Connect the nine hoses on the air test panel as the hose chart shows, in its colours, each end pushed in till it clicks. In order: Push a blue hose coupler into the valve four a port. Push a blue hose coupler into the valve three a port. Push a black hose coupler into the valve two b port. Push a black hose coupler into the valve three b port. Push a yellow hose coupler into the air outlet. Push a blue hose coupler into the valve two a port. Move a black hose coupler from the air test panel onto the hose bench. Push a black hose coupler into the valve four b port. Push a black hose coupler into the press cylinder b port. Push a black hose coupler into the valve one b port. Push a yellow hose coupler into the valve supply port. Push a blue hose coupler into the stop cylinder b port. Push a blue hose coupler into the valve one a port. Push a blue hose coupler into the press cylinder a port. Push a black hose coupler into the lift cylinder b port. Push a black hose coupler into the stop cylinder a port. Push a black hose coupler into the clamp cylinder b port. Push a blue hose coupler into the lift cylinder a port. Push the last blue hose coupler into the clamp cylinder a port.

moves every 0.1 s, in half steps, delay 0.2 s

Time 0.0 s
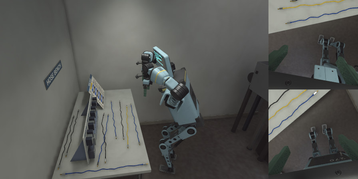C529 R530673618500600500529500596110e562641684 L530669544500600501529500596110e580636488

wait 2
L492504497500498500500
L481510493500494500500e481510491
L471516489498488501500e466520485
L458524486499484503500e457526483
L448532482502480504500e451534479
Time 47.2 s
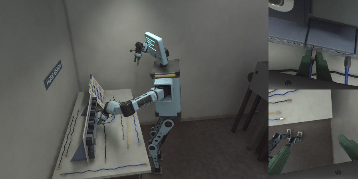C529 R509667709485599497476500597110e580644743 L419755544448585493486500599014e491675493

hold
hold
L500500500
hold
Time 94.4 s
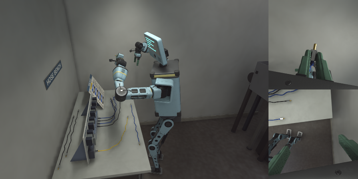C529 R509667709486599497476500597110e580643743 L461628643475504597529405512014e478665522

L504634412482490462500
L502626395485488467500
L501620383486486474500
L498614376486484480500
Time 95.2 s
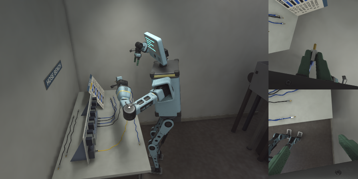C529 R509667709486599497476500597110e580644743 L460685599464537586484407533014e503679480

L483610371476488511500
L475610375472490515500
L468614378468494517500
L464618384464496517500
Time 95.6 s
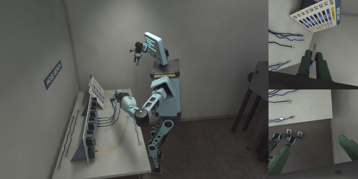C529 R509667709486599497476500597110e580643743 L456708571453546575489413547014e522674465

L457618392461502516500
L448620396455504512500
L441612406446504507500
L437598417439502502500
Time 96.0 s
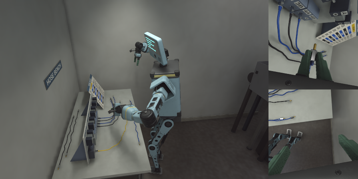C529 R509667709486599497476500597110e580643743 L447734547447560559498429570014e526674463

L440578431434496495500e447532533
L446558441430488492500e440530541
L455532455436484494500e440528543
L468514469447484494500
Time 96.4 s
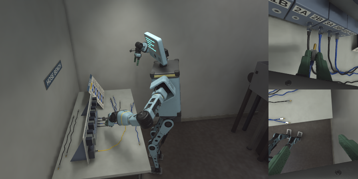C529 R509667709486599497476500597110e580643743 L435751533447580530497463593014e516681470

L480506481463486495500
L486496489477490497500
L494498496488494499500
L498498501496498500500
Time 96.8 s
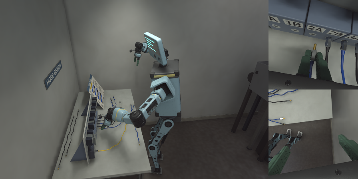C529 R509667709486599497476500597110e580644743 L430755526450587495486498599014e508685477

hold
hold
hold
hold
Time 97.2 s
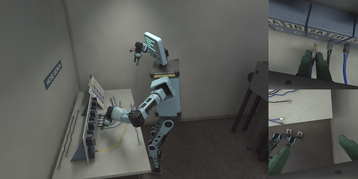C529 R509667709486599497476500597110e580644743 L429755526451587492485500599014e508685477

hold
L494500496
L488502492499500503500
L483502492
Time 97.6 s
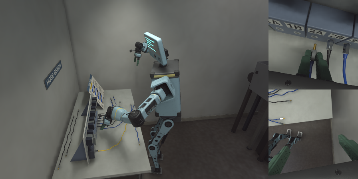C529 R509667709486599497476500597110e580644743 L429755526450587492485500599014e507685477

L482502490
L481500493499500503500
L480500496
L481498498
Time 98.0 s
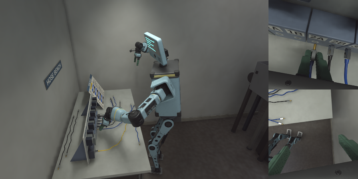C529 R509667709486599497476500597110e580644743 L425755524449586492485500599014e507685478

L478496495500500504500
L477496493
L474494492499500507500
L472492491
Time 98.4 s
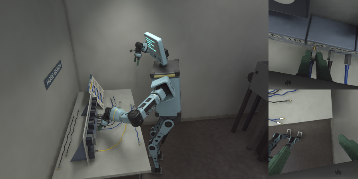C529 R509667709486599497476500597110e580644743 L423755524449586492485500599014e506686479

L472492491499498507500
L476492491
L479492492
L489496496498500505500
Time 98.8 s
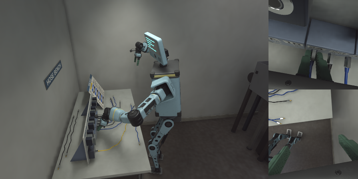C529 R509667709485599497476500597110e580644743 L422755524449586492485500599014e505686480

L502498499499500503500
L504500500500500500500
hold
hold
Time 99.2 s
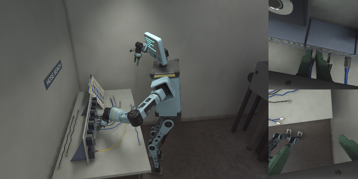C529 R509667709486599497476500597110e580644743 L422755524449586492485500599014e505686479

hold
L503500501500500500511
hold
L504498500
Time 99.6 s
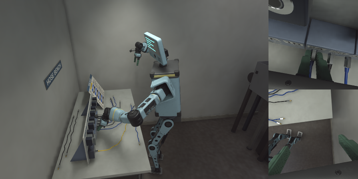C529 R509667709486599497476500597110e580644743 L422755524449585492485500599014e505686479

hold
L500498500500500500540
L505488502500500500540
L512474503502498499540
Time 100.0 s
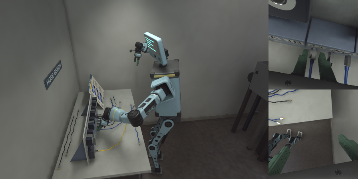C529 R509667709486599497476500597110e580644743 L423755524449586492485500599038e506686479

L522458510509490500540
L528442522519480502540
L528436518526464504529
L526438512533454505500
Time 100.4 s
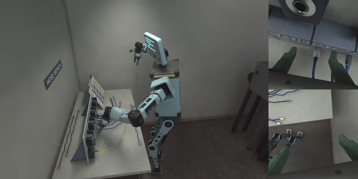C529 R509667708486599497476500597110e580644743 L426749524449586492479497598088e508683476

L526430512537448505500
L528422513537446505500
L527412516536446506500
L528406518536446507500
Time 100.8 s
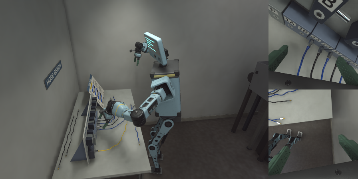C529 R509667708486599497476500597110e580644743 L433731528449586496444470577110e512678472

L524404518536446507500
L517404514536446507500e500474496
L511406515536446507500e492476502
L505406515538446507500e487480506
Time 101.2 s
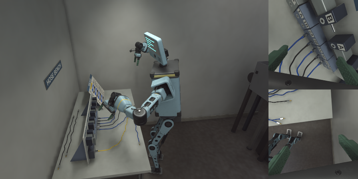C529 R509667709486599497476500597110e580644743 L439711531445584498422450539110e513673470

L498408514537448509500
L491404513537448514500
L487408510537448514500
L483408510537448514500
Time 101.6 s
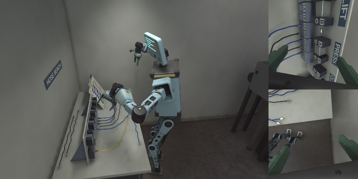C529 R509667709486599497476500597110e580643743 L439690534440580498420440491110e510670472

L478414510538448511500
L476416509539448508500
L475420507538448507500
L474420505538448507500e459472541
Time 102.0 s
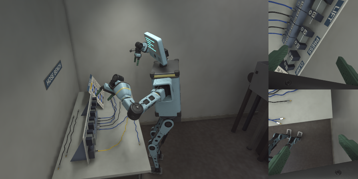C529 R509667709486599497476500597110e580643743 L435673536435576497435443450110e502667479

L474424505538448507500e469456534
L474424505538448507500e478440528
L472426506539448504500e484432527
L474432505539448504500e487434528
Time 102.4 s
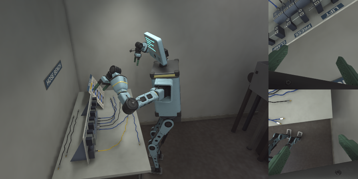C529 R509667709486599497476500597110e580643743 L429654538434575493468464412110e495658487

L474432505537450505500e491436528
L476442505535454504500e492446530
L482452504527464505500e496458524
L487470501517478503500e501470513
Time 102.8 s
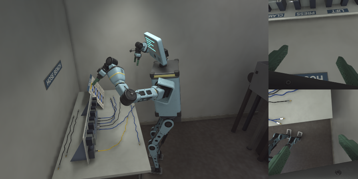C529 R509667709486599497476500597110e580644743 L423640539436576491504492400110e492645493

L494488501509490500500e502484504
hold
L500500500
hold
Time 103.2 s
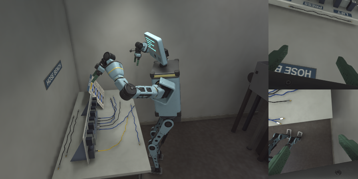C529 R509667709486599497476500597110e580644743 L422636539437577490515500401110e492640495

hold
hold
hold
B498502498
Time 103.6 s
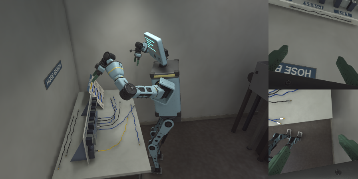C529 R509667709486599497476500597110e580644743 L422636539437577490515500401110e492640495

B496504496
B493507494
B491509492
B489511489
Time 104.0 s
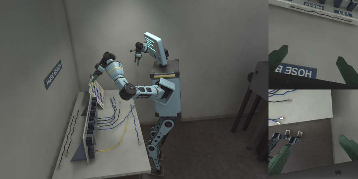C529 R511667708486599497477500597110e582644741 L422636539437577491514500401110e492640494

B487512487
B485515485
B482517484
B481519482
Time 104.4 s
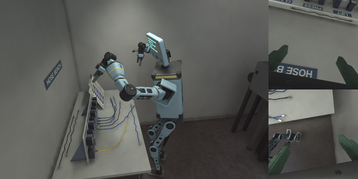C529 R521668703486599497482500598110e592644734 L425636539436577494509500400110e493640491

B479521480
B477523478
B475524476
B474526474
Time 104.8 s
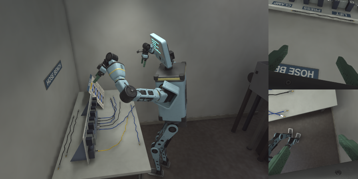C529 R534667695485599498488500599110e607644722 L428636537436577498503500400110e493640485

B472528473
B470530471
B469532470
B468533468
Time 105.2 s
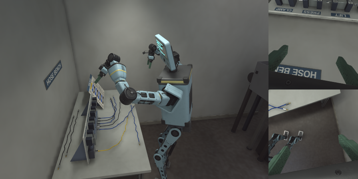C529 R552667683485599500496500600110e626644705 L433636534436577503495500400110e493640478

B467534467
B465535466
B463537465
B463538464
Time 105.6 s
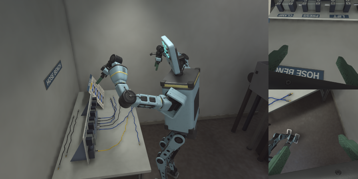C529 R571668667485599501506500600110e646644682 L437636531437577510484500401110e492640469

B463539463
B462539463
B461540462
B460540461
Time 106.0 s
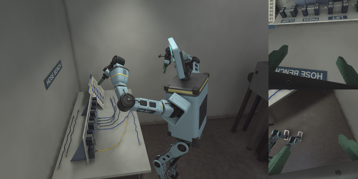C529 R588667649485599503516500599110e667644653 L442636527438577516475500403110e489640459

B460541460
B459542460
B459542460
B459543460
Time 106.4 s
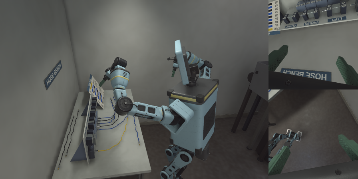C529 R607667626486599504528500596110e685644620 L447636522440577523464500407110e486640448

B459543459
B459542460
B459541460
B460541461
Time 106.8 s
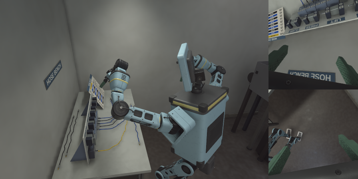C529 R622667599486599506539500592110e700644584 L451636516444577530452500412110e481640438

B460541461
B460541461
B461540462
B463538463
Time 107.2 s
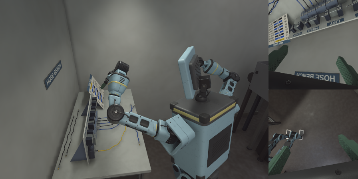C529 R635667572487599508550500587110e710644548 L455636510448577537442500418110e475640429

B464537464
B464537464
B465536466
B466535467
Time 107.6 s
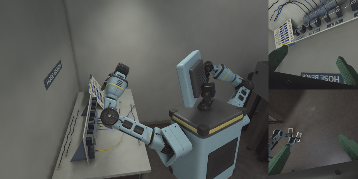C529 R643667547488599509559500581110e715644514 L457636505452577542434500425110e468640422

B467533469
B469531470
B471529471
B472528473
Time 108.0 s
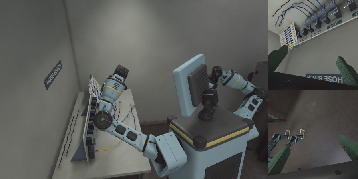C529 R648667520489599510568500574110e716644484 L459636498457577547426500433110e462640415

B473526475
B475525476
B477523477
B479521480
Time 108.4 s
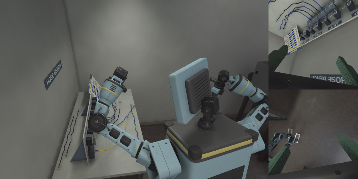C529 R650667501490599511573500568110e715644459 L460636493461577551421500439110e456640411

B481519482
B483517484
B485515485
B487512487
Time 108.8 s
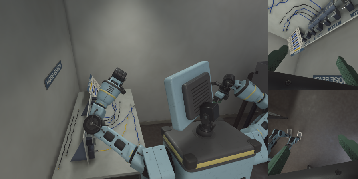C529 R650667489491599511576500565110e713644441 L460636491463577552418500443110e452640408

B489510489
B491508492
B493507494
B496505496
